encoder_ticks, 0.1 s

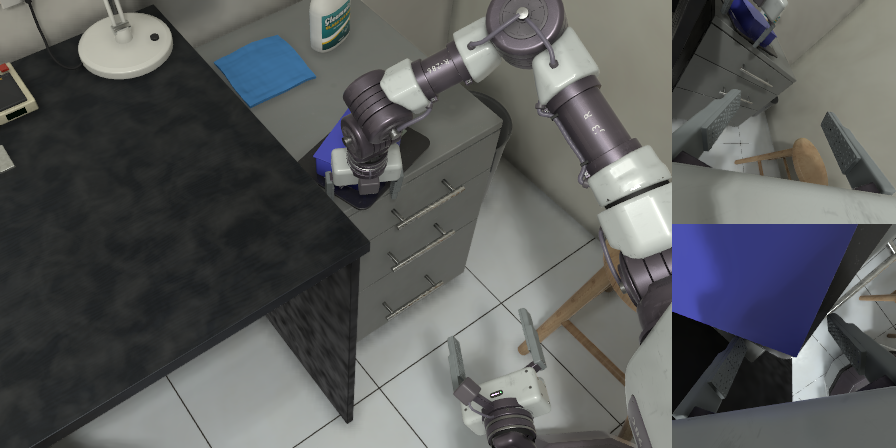R joints -36 120 7 99 -59 7 23, 405 -577 22, 1 -23 -97, -100 -4 0, 104. L joints 45 13 -85 126 -14 -26 -95, 251 -252 87, -5 -99 -14, -83 -4 55, 104. Torso joints 400. Camera 512 229 1038, -4 -59 -81, -100 8 0
1638,3415,2129,3170,1371,2123,2307,104,2555,2193,1086,3485,1884,1748,971,104,400

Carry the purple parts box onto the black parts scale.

1609,3425,2133,3107,1379,2151,2295,104,2554,2193,1086,3485,1884,1748,970,104,400
